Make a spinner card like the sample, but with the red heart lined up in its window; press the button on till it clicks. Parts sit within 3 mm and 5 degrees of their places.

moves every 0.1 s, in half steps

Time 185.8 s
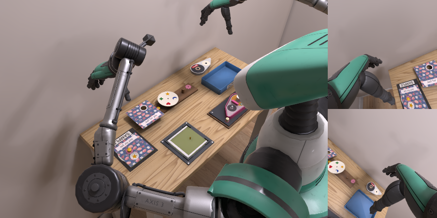C547 R542649494500600499418501558096t515488623i521606624m504606625r487607622l472604602e640620455 L453656417499600500582501443096t515512623i521394624m504394625r487393622l472396602e462641324

hold
B495501500
B483503500
B471505500
R510492490 B467505500
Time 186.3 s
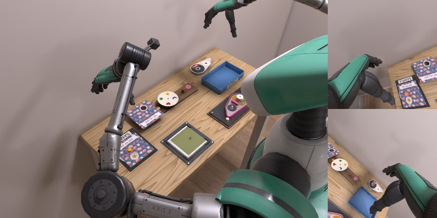C547 R547649489501600499418501558096t515488623i521606624m504606625r487607622l472604602e644620450 L458656411500600500582500443096t515512623i521394624m504394625r487393622l472396602e467641319

B475504500
hold
hold
hold
hold
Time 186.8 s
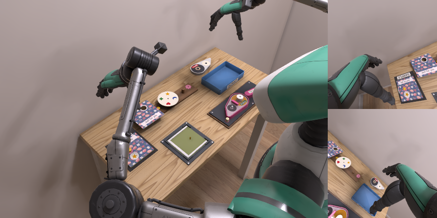C547 R549650486501600499418501558096t515488623i521606624m504606625r487607622l472604602e649620446 L461657409500600500582500443096t515512623i521394624m504394625r487393622l472396602e471642315

hold
hold
hold
hold
hold
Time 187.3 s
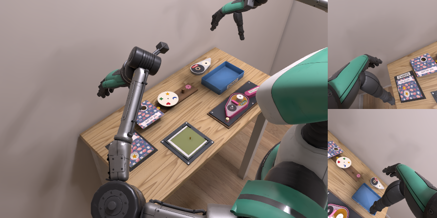C547 R551649485500600499418501558096t515488623i521606624m504606625r487607622l472604602e649620446 L462656408499600500582501443096t515512623i521394624m504394625r487393622l472396602e472641315

hold
hold
Ri498500500m500487500r500495501
Ri496500500m500461491r500472499l501485506
Ri495500500m501443468r501440477l505454502
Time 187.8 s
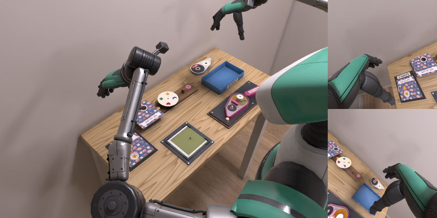C547 R551649485500600499418501558090t515488623i518605624m504580622r487589622l472596606e649620446 L462656408499600500582501443096t515512623i521394624m504394625r487393622l472396602e471641315

Rm502452453r502440452l507436478
Ri498500500m502475459r504464447l506451454
Rr502491466l504479458
Rm501499492l501498479
Rm500500498r500501497l500502494
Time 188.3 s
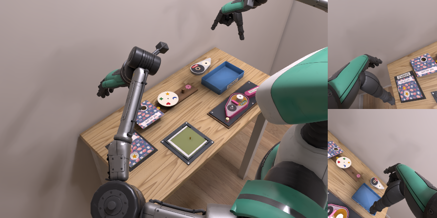C547 R551649485500600499418501558071t515488623i516605624m506543575r490540568l478538564e649620446 L462656408499600500582501443096t515512623i521394624m504394625r487393622l472396602e471641315

R498502499500498500500t500504501i499496501r500500498l501501496 L497500498
R491508496500494500500t500510501i499490501 L491500489
R480520491500488500500t500511501i500489501 L479500478
R467532487500480500500t500506500i500494500 L463500462
R455542484500472500500t500505500i500495500 L454500454
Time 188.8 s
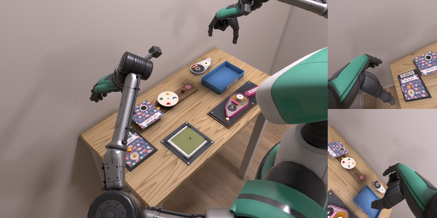C547 R546654483501600499412501548055t515498624i515594625m506543574r490540566l479539560e647623448 L456656402499600500582501443096t515512623i521394624m504394625r487393622l472396602e471642310

R445552481502468501500t500505501i500495501 L451498451
R442556479502466501500t500502500i500498500 L455498456
R438556477502462501500t500507501i500493501m500500499 L466500464
R438558477499462502500t500519500i501481500m500500497r500501498l500500498 L479500478
R438560477499462502500t499500500i500499500m500501500r500500501l500500499 L490498490
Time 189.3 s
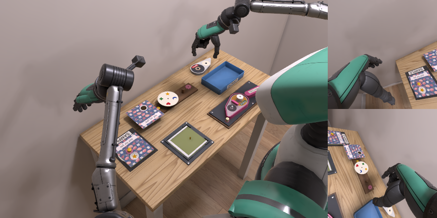C547 R530669477501600499401501516035t515512625i515580626m506544573r490540565l479539559e636617452 L447656393499600500582501442096t515512623i521394624m504394625r487393622l472396602e470644301

R437560478501462503500t500496499i500506499m500500501r500500501
R437560478501460503500t500490499l500500501
R435558477501460503500
R437558476501462503500
R437560476501462503500
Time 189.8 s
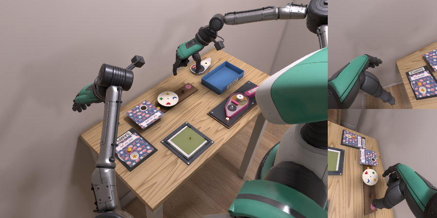C547 R512686470500600500402500480049t515503624i515590625m506544574r490540566l478539560e616615457 L447656393499600500582501443096t515512623i521394624m504394625r487393622l472396602e470644301

R437560478501462503500
R440558478501462503500
R446552480501466503500
R454542483500472500500
R467528487500480500500
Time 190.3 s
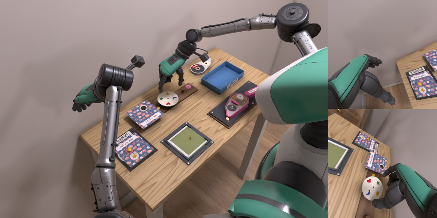C547 R498700465500600499413500451049t515503624i515590625m506544574r490540566l478539560e596624460 L447656393499600500582501443096t515512623i521394624m504394625r487393622l472396602e470644301

R481516492501488503500
R492506497
hold
hold
hold
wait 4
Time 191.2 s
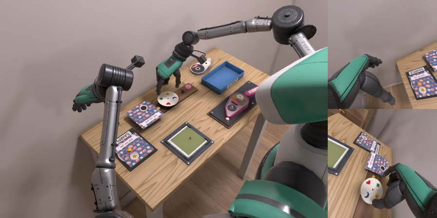C547 R496701464499600500415499448049t515503624i515590625m506544574r490540566l478539560e592626460 L447656393499600500582501443096t515512623i521394624m504394625r487393622l472396602e470644301

R503514499
R503530499
R500542500501500498500
R497542501
R500534500e484508499
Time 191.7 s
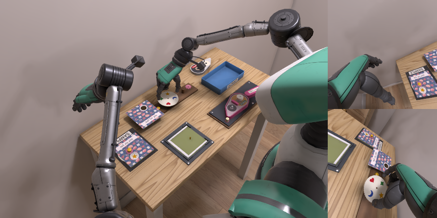C547 R496709465500600500415500448049t515503624i515590625m506544574r490540566l478539560e591630460 L447656393499600500582501443096t515512623i521394624m504394625r487393622l472396602e470644301

R500522500e490500498
Re491498499
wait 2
Rt500504500i500496500
Rt500503500i500497500
Rt500507500i500493500m500500498r500500498l501500498
Rt500507500i500493500m500500497r500500497
